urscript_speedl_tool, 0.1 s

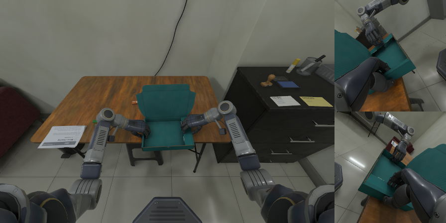R 123 590 373, -20 98 1, -98 -20 3, 35, tips 15 22 125, 21 72 125, 3 72 126, -13 72 122, -27 74 109. L -137 621 360, 18 98 2, -98 19 -9, 4, tips 15 -40 123, 21 -59 125, 4 -60 125, -13 -62 121, -27 -64 109. Base. Head 0 48. Camera 639, 0 74 67, 100 0 0

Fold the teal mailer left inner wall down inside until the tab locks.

speedl(in_tool([0.000, 0.000, 0.000, 0.00, 0.00, 0.00]), a=5) # right
rq_move(171) # right
set_thumb([0.000, 0.000, 0.000]) # right
set_index([0.000, 0.000, 0.000]) # right
set_middle([0.000, 0.000, 0.000]) # right
set_ring([0.000, 0.000, 0.000]) # right
set_little([0.000, 0.000, 0.000]) # right
speedl(in_tool([0.002, -0.011, 0.010, -0.33, -0.03, 0.02]), a=5) # left
rq_move(254) # left
set_thumb([0.000, 0.000, 0.000]) # left
set_index([0.000, 0.000, 0.000]) # left
set_middle([0.000, 0.000, 0.000]) # left
set_ring([0.000, 0.000, 0.000]) # left
set_little([0.000, 0.000, 0.000]) # left
set_base([0.000, 0.000, 0.00])
set_head([0.00, 0.00])
